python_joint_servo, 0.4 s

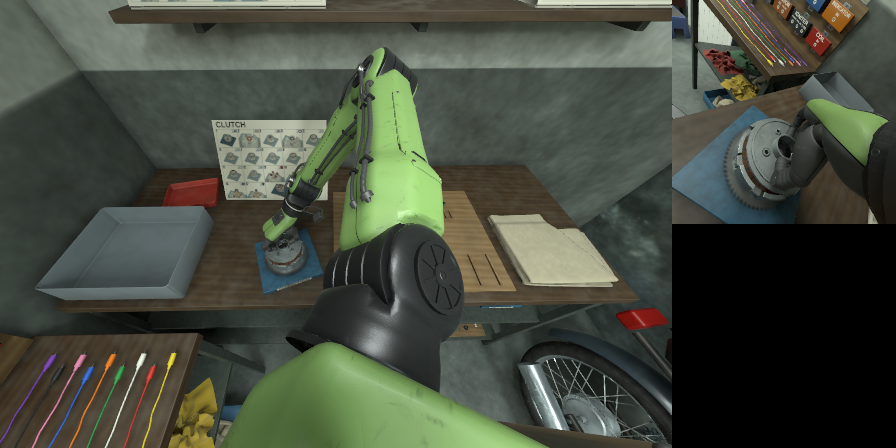R joints -54 109 108 12 68, 382 -343 83, 0 0 -100, 63 78 0, 21, tips 17 22 107, 17 70 108, 6 45 63, -10 43 56. Torso joints 779. Base. Head -66 52. Camera 81 -69 677, 25 -56 -79, -91 -41 0
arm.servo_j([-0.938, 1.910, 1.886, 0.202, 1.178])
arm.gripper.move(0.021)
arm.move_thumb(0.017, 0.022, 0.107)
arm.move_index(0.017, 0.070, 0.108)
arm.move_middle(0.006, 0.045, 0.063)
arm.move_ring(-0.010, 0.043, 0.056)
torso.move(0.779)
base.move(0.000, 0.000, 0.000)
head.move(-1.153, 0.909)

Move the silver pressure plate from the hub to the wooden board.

arm.servo_j([-0.938, 1.910, 1.887, 0.201, 1.178])
arm.gripper.move(0.006)
arm.move_thumb(0.017, 0.027, 0.105)
arm.move_index(0.018, 0.062, 0.105)
torso.move(0.786)
